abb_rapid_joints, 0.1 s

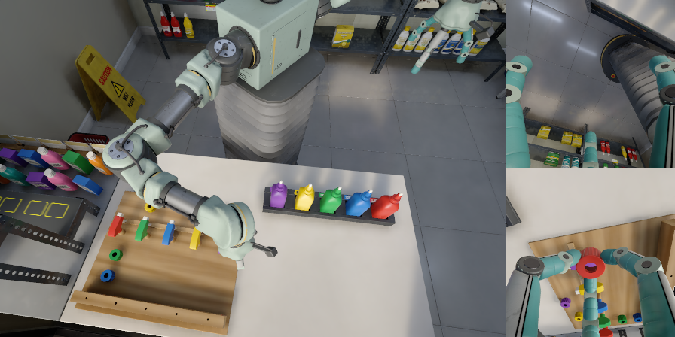R joints 74 82 -72 100 -128 112 -104, 394 -524 168, 0 0 -100, -11 -99 0, 29, tips 0 -22 146, 19 12 146, -20 11 145. L joints 126 39 -98 98 -104 125 -74, 451 198 416, 0 0 -100, 0 -100 0, 142, tips 0 82 147, 71 -41 147, -71 -41 147. Torso joints 458. Base. Camera 526 -590 879, -34 34 -88, 72 69 -1
T_ROB_R: MoveAbsJ [73.6,82.3,-72.4,99.6,-128.3,111.9,-103.5], vmax, fine, tool0;
T_ROB_R: g_MoveTo 28.6;
T_ROB_R: Set_thumb [0.0,-22.1,145.9];
T_ROB_R: Set_index [19.1,11.5,146.0];
T_ROB_R: Set_middle [-19.7,11.0,145.5];
T_ROB_L: MoveAbsJ [126.2,38.6,-98.4,97.7,-104.1,125.2,-74.1], vmax, fine, tool0;
T_ROB_L: g_MoveTo 142.1;
T_ROB_L: Set_thumb [0.0,82.0,146.6];
T_ROB_L: Set_index [71.1,-41.1,146.5];
T_ROB_L: Set_middle [-71.1,-41.0,146.5];
Set_torso [457.6];
Set_base [0.0,0.0,0.0];

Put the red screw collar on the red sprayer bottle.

T_ROB_R: MoveAbsJ [79.4,71.4,-74.5,100.0,-132.1,118.2,-105.9], vmax, fine, tool0;
T_ROB_R: g_MoveTo 13.7;
T_ROB_R: Set_thumb [0.0,-6.8,139.3];
T_ROB_R: Set_index [-0.1,0.5,135.5];
T_ROB_R: Set_middle [-1.5,0.9,135.5];
T_ROB_L: MoveAbsJ [126.3,38.6,-98.4,97.8,-104.1,125.2,-74.1], vmax, fine, tool0;
